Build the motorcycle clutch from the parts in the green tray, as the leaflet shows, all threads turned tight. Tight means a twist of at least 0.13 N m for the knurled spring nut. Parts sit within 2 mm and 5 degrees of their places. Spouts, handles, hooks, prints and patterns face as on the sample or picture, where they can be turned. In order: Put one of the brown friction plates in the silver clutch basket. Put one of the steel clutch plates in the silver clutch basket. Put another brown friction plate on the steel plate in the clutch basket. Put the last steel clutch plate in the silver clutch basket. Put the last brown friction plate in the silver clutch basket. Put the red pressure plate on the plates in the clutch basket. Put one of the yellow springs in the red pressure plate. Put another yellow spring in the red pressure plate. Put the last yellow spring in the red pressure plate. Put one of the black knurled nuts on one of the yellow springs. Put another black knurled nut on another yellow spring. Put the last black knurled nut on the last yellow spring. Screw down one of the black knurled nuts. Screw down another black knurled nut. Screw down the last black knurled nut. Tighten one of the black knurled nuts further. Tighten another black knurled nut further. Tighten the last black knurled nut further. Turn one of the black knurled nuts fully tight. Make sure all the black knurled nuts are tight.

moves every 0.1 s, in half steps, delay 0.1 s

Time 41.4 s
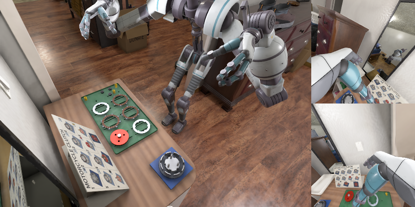C547 R437608465533567434413494451119t521486652i530630654m506630655e427660589 L558589372418554482485509598119t521513652i530370654m506370654e666658413

B499539502
B498539503
B498538503
B498536503
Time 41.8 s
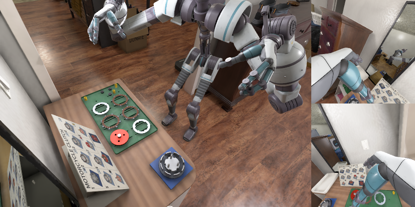C547 R449608455533567434414494450119t521486652i530630654m506630655e436660580 L570589363418554482484509598119t521513652i530370654m506370654e676658406

B499534502
B499532502
B499530502
B499527502
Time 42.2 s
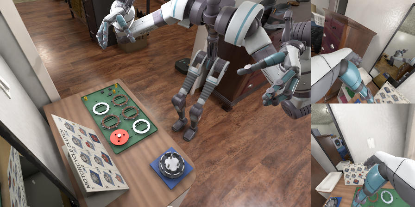C547 R462608445534567434414494450119t521486652i530630654m506630655e448660569 L583589354418554481483509598119t521513652i530370654m506370654e689658397

B499523502
B499519502
B499515501
B499511500
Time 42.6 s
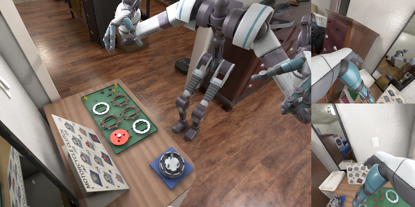C547 R470608437534568434414494449119t521486652i530630654m506630655e455660562 L593589347418554481483509598119t521513652i530370654m506370654e698658392

B500507500
hold
hold
hold
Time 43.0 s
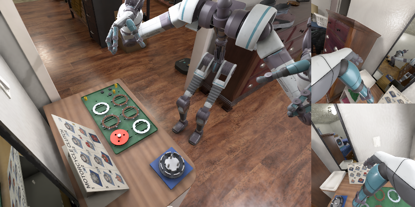C547 R473608435534567434414494449119t521486652i530630654m506630655e458660560 L595589345418554481483509598119t521513652i530370654m506370654e701658389

hold
hold
hold
hold
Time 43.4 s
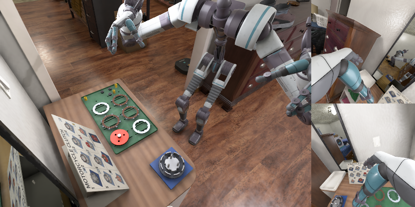C547 R472608436534567434414494449119t521486652i530630654m506630655e458660560 L595589345418554481483509598119t521513652i530370654m506370654e701658390

hold
hold
E492502
E469508
E441514
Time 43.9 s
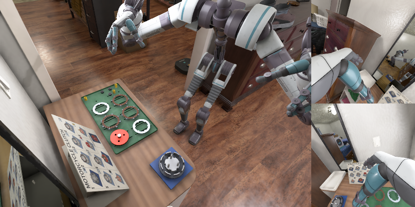C547 R473608435534567434414494449119t521486652i530630654m506630655e458660560 L595589345418554481483509598119t521513652i530370654m506370654e701658390

E424519
E428518
E452512
hold
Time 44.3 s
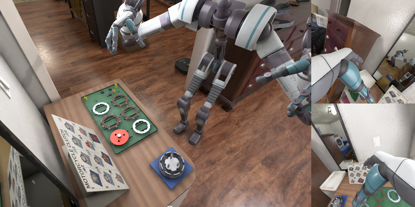C547 R473608435534567434414494449119t521486652i530630654m506630655e458660560 L595589345418554481483509598119t521513652i530370654m506370654e701658390

hold
hold
hold
hold
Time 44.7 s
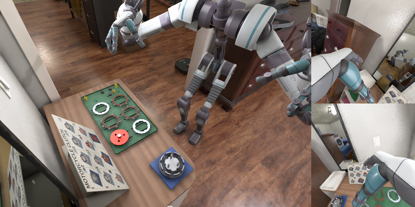C547 R473608435534567434414494449119t521486652i530630654m506630655e458660560 L595589345418554481483509598119t521513652i530370654m506370654e701658390

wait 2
Ri498500500m500490500
Ri496500500m500463493
Ri493500499m501435468
Ri493500499m502438449
Rm503462447
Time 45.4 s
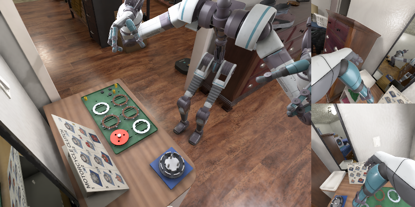C547 R473608435534567434414494449097t521486652i525629653m505578637e458660560 L595589345418554481483509598119t521513652i530370654m506370654e701658390

hold
hold
Rm500499496
hold
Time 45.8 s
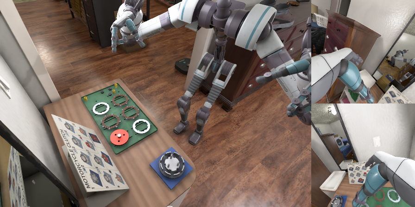C547 R473608435534567434414494449085t521486652i521629653m508555593e458660560 L595589345418554481483509598119t521513652i530370654m506370654e701658390

hold
R501502499501498501500
R503506497502496504500
R504512496503492508500
R507518493505488513500
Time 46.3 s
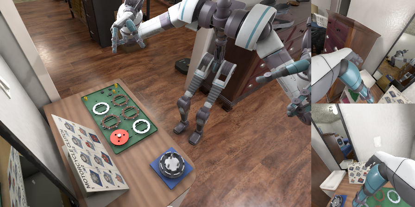C547 R473609435534569436415492447085t521486652i521629653m508554593e458660560 L595589345418554481483509598119t521513652i530370654m506370654e701658390

R509522490506484517500
R511528488506480520500e496490513
R511534488509478522500e495486517
R511538488510474525500e496486516
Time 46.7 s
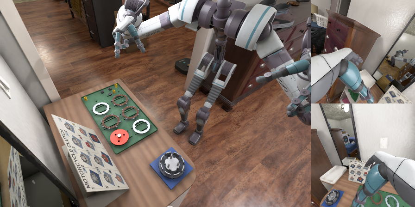C547 R475615433532576444425485436085t521486652i521629653m508554593e457659562 L595589345418554481483509598119t521513652i530370654m506370654e701658389

R512542490510472528500e496488516
R512550490510468531500e495488517
R512554490510466531500e495486520
R508558491510464534500e497484521
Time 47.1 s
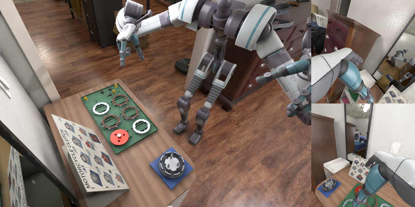C547 R477625431525587457445476420085t521486652i521629653m508554593e456656565 L595589345418554481483509598119t521513652i530370654m506370654e701658389

R507562493509464535500e497484521
R505564494509462535500e495482523
R506566497509460535500e497482524
R501568499506460535500e498480526
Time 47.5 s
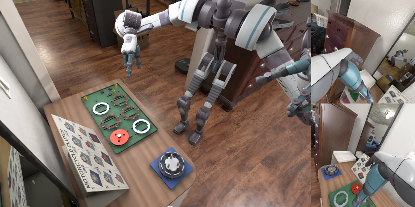C547 R478639430512594468476472407085t521486652i521629653m508554593e455652569 L595589345418554481483509598119t521513652i530370654m506370654e701658389

R499572501506460535500e498482526
R496572504504460534500e498482526
R496570504503460532500e498480526
R492570506501462534500e498480526
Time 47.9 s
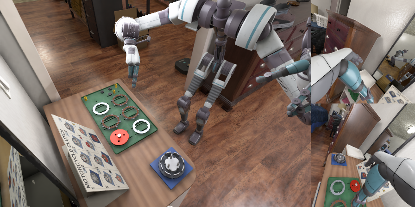C547 R477654431495596473512474404085t521486652i521629653m508554593e455648574 L595589345418554481483509598119t521513652i530370654m506370654e701658390

R492566509500464533500e500482524
R491564510500466530500e500482524
R489562512501466528500e499482521
R486560512500468527500e499482518
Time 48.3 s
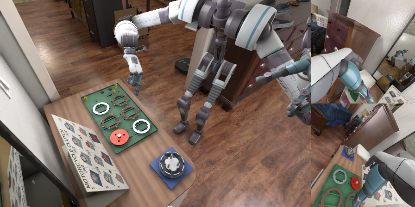C547 R475668432480593470542481411085t521486652i521629653m508554593e455644580 L595589345418554481483509598119t521513652i530370654m506370654e701658390

R489556512498472526500e499484518
R489550512498474523500e501486517
R489542512498476520500e501486517
R489540512498480517500e502488515
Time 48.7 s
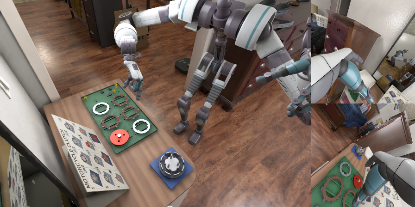C547 R472680435470588464563490423085t521486652i521629653m508554593e455641584 L595589345418554481483509598119t521513652i530370654m506370654e701658389

R491536513499484516500e501490514
R492530512498486514500e500490511
R495524509498488511500e500492508
R495516506500490508500
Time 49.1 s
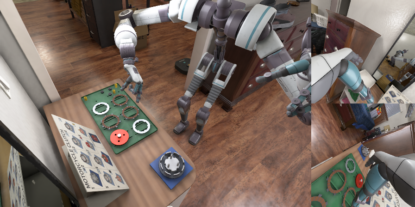C547 R470687437464584458572497431085t521486652i521629653m508554593e455638587 L595589345418554481483509598119t521513652i530370654m506370654e701658389

R496512504500494506500
hold
hold
hold
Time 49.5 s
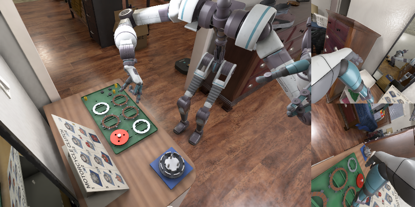C547 R469689438463582457575499434085t521486652i521629653m508554593e455638588 L595589345418554481483509598119t521513652i530370654m506370654e701658389

R500500500
hold
Ri500496501
R500510500t500504501i500494502
R500524497t500505501
R501548493t500504501
R500572489t500503501i500497501
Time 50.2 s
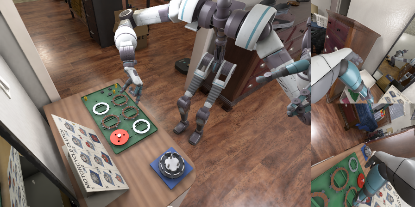C547 R469692437463582457575499434078t522490653i521624654m508554593e455639587 L595589345418554481483509598119t521513652i530370654m506370654e701658389

R500586489t500502500i500499500
R500588489
R501576493
R503554494
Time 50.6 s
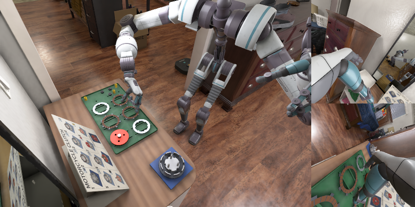C547 R469710435463583457575499434075t522493653i521622655m508554593e457647584 L595589345418554481483509598119t521513652i530370654m506370654e701658389

R501530499
hold
R500502500
hold
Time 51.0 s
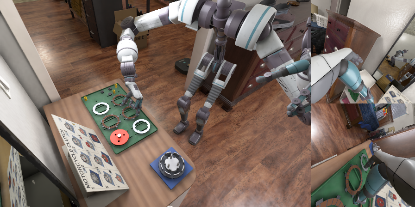C547 R469716434463582457575499434075t522493653i521623655m508554593e459650583 L595589345418554481483509598119t521513652i530370654m506370654e701658389

Rt500501500
R500508500t500498500i500502500
R500520500
R500530500
R500532500e501506496
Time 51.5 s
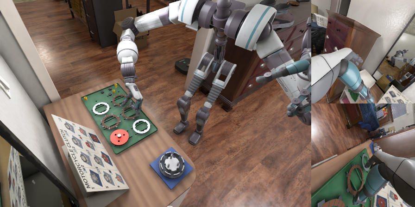C547 R469719434463583457575499434078t522491653i521625654m508554593e459651583 L595589345418554481483509598119t521513652i530370654m506370654e701658389

R500522500
R499510499
R500502500
hold
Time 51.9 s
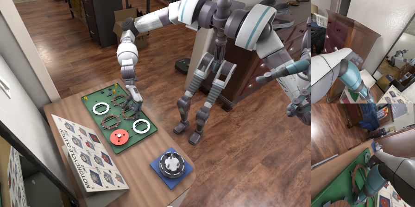C547 R469723434463582457575499434078t522491653i521625654m508554593e459652582 L595589345418554481483509598119t521513652i530370654m506370654e701658389

hold
R500502500
R500504503
R500506503
R500504500
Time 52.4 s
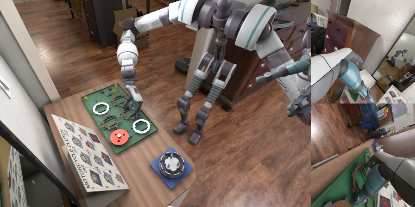C547 R469723435463582457575499434078t522491653i521625654m508554593e459652582 L595589345418554481483509598119t521513652i530370654m506370654e701658389

R500504500
R500506500
R500506500
R500500500
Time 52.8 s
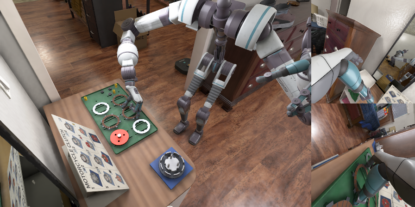C547 R469724435463582457575499434079t521490653i521625654m508554593e459653583 L595589345418554481483509598119t521513652i530370654m506370654e701658389

hold
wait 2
Rt501501501
hold
Rt501504500i500498500
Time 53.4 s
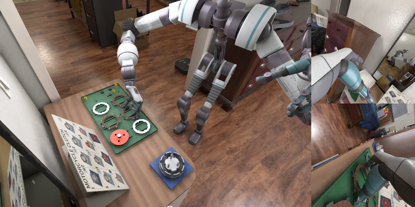C547 R469724435463582457575499434078t521491653i521625654m508554593e459653582 L595589345418554481483509598119t521513652i530370654m506370654e701658389

Rt500504500i500495500
Ri500495500
Rt500499500i500499500
Rt501502502i500497502m500500498
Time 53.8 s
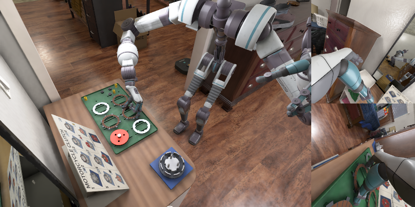C547 R469724435463582457575499434075t521493653i521621654m508554593e459653582 L595589345418554481483509598119t521513652i530370654m506370654e701658389

Rt501504502i500496502m501499496
Ri500494501
Rm500500496
Ri501497500m500500496
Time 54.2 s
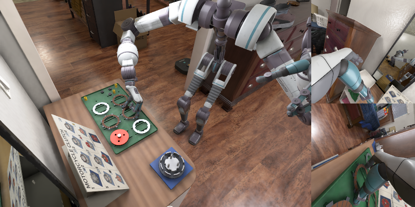C547 R469724435463582457575499434074t521492654i521620656m509554590e459653583 L595589345418554481483509598119t521513652i530370654m506370654e701658389

Rm500500496
Rm500500496
R500500500
R500490500
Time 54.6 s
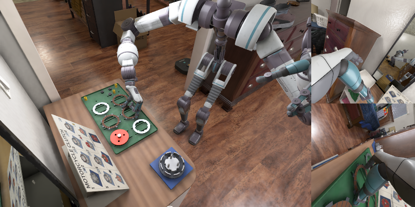C547 R469724434463582457575499434075t521491653i521618656m509554585e459653583 L595589345418554481483509598119t521513652i530370654m506370654e701658389

R501474496m500501498
R507450487501498501500t500507501i500501499
R517434475501496501500t500503501i500502499
R535438450500494500500
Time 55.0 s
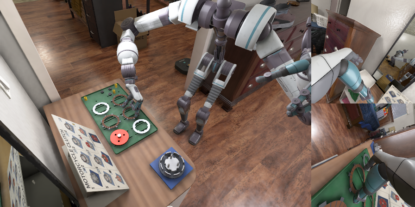C547 R470718433463582457575499434067t522496654i522612657m509555582e459651582 L595589345418554481483509598119t521513652i530370654m506370654e701658389

R547454434500492500500t500497499i500510498m500499511
R533478452t500499499i499508497
Rm500500509
Rt500501499
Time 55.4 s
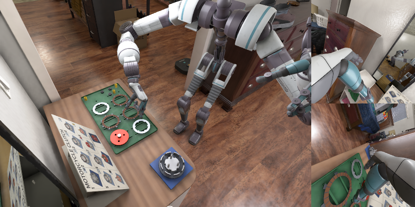C547 R477708423465582456578500438069t522496654i522618656m509554590e457655572 L595589345418554481482509598119t521513652i530370654m506370654e701658389

Rt500503499i500498499
Ri500496500
Rt500504500i500495500
Rt500506500i500495500
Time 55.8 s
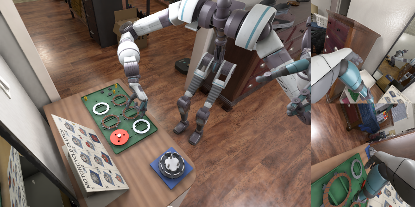C547 R477708423465582456578500438066t522498653i521616655m509554593e457655572 L595589345418554481483509598119t521513652i530370654m506370654e701658389

Rt500506500i500495500
Rt500502500i500499500
R496504507t500495500i500506500
R487510518t500490500i500511500
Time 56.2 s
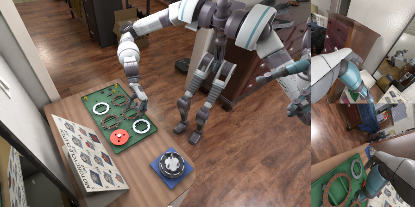C547 R477708423465582456578500438059t522504653i521611655m509554593e457654572 L595589345418554481483509598119t521513652i530370654m506370654e701658389

R476520532500498500500t499488500
R468530544t500492500i500508500
R469534545
R479532532
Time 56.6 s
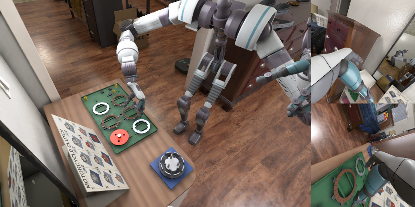C547 R473712429465582455579500438077t521491653i521623654m509554593e457652578 L595589345418554481483509598119t521513652i530370654m506370654e701658389

R488520516
hold
hold
hold
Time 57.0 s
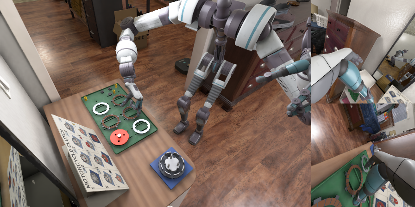C547 R470717433465582455579500438078t521491653i521625654m509554593e458650582 L595589345418554481483509598119t521513652i530370654m506370654e701658389

R501502501
R501510501
R501520501
R499528501
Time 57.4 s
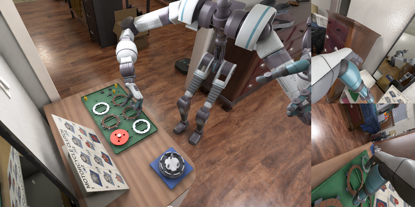C547 R470718434465582455579500438078t521491653i521625654m509554593e458651582 L595589345418554481483509598119t521513652i530370654m506370654e701658389

R499530501
R500524500
R501516499500498500500
hold
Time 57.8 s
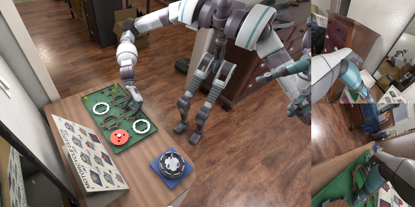C547 R470724434465582455579500438078t521491653i521625654m509554593e459653582 L595589345418554481483509598119t521513652i530370654m506370654e701658389

R500502500
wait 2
Rt500503500i500494501
R497500500t500505500i500493501
hold
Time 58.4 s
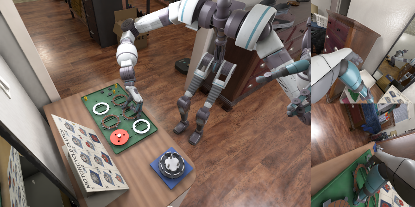C547 R470724434466582455579500439076t521492653i521622655m509554593e459653581 L595589345418554481483509598119t521513652i530370654m506370654e701658389

Rt500505500i500496500
R500502500t500503501i500498501
Rt501506502i501495501m500500496
hold
